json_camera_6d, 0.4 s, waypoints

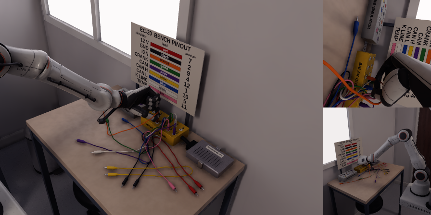R -6 36 1165, 83 52 21, 14 -55 82, 0, tips 25 56 155, 26 77 157, 9 61 98, -14 57 87, -30 57 79. Base. Camera 778, 6 -82 -57
{"arm": {"position": [-0.006, 0.036, 1.165], "rotation": [-0.544, 0.651, 0.529, 0.139, -0.552, 0.822], "gripper": 0.000, "thumb": [0.025, 0.056, 0.155], "index": [0.026, 0.077, 0.157], "middle": [0.009, 0.061, 0.098], "ring": [-0.014, 0.057, 0.087], "little": [-0.030, 0.057, 0.079]}, "base": [0.000, 0.000, 0.000]}

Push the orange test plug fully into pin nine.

{"arm": {"position": [-0.007, 0.039, 1.167], "rotation": [-0.546, 0.650, 0.529, 0.139, -0.553, 0.822], "gripper": 0.000, "thumb": [0.028, 0.080, 0.140], "index": [0.032, 0.052, 0.140], "middle": [0.009, 0.061, 0.091], "ring": [-0.015, 0.058, 0.081], "little": [-0.030, 0.058, 0.074]}, "base": [0.000, 0.000, 0.000]}
